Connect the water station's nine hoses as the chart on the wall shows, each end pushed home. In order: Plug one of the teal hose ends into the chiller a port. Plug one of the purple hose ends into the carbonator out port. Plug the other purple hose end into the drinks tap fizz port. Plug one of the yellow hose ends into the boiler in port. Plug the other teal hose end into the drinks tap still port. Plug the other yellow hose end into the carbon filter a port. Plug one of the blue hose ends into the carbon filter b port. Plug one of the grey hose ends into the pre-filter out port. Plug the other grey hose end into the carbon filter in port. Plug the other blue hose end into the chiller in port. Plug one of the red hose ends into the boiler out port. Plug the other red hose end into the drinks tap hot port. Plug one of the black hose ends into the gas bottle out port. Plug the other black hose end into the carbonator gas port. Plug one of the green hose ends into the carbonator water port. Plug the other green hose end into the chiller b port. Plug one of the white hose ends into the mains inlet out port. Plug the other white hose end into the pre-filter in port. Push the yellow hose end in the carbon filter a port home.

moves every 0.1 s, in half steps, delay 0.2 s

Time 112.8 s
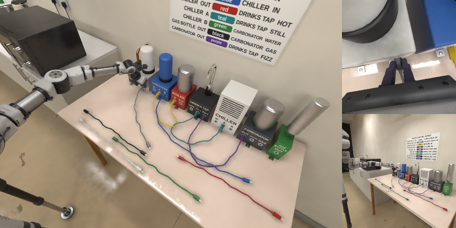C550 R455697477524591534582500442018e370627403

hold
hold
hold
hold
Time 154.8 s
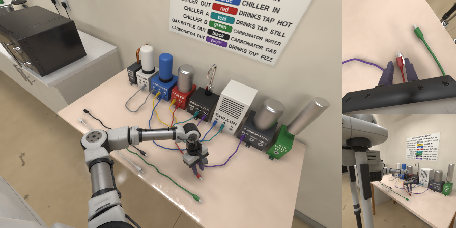C550 R537696324524591465418500443028e434636326

R500538500
R500524500
R500510500
hold
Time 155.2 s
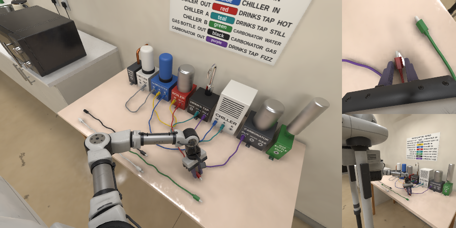C550 R537705324524591465418500443028e435640326

hold
R498500501500500500472
hold
hold
hold
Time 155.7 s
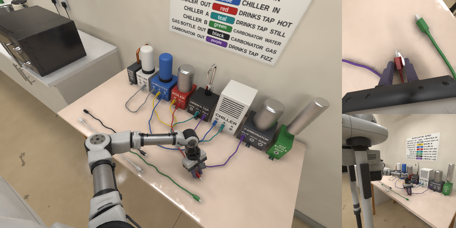C550 R537706324524591465418500443028e435641326

hold
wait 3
R501482502500498500500
R502462506500496500500
R498438517500490500500e492468502
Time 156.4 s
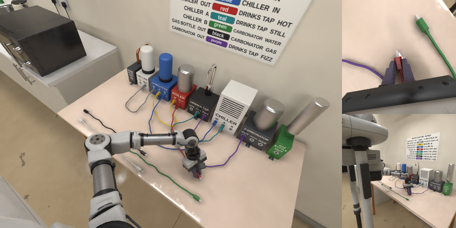C550 R537706324524591465418500443018e435641326

R498422530498480501500e488458501
R496414553498466501500e481452497
R495418574500452500500
R492434585500444500500
